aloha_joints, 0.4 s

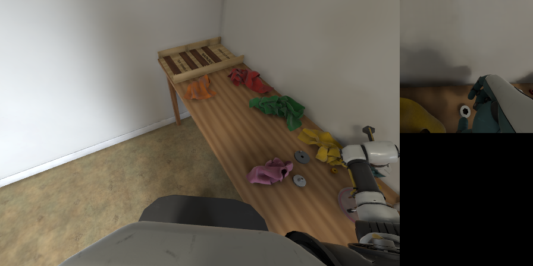R joints 8 46 65 9 -68 90, 371 -692 37, 14 -1 -99, -9 -100 0, 22, tips 17 21 106, 17 72 107, 6 43 74, -10 40 66, -21 39 59. Torso joints 456. Base. Head 4 56. Camera 62 -1 687, 56 4 -83, 7 -100 0
[0.144, 0.801, 1.130, 0.152, -1.189, 1.577, 0.23, 0.017, 0.021, 0.106, 0.017, 0.072, 0.107, 0.006, 0.043, 0.074, -0.010, 0.040, 0.066, -0.021, 0.039, 0.059, 0.456, 0.000, 0.000, 0.000, 0.071, 0.972]

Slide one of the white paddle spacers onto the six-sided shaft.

[0.166, 0.768, 1.026, 0.116, -1.124, 1.583, 0.23, 0.017, 0.022, 0.106, 0.017, 0.072, 0.107, 0.006, 0.043, 0.073, -0.010, 0.040, 0.065, -0.021, 0.039, 0.059, 0.456, 0.000, 0.000, 0.000, 0.071, 0.972]
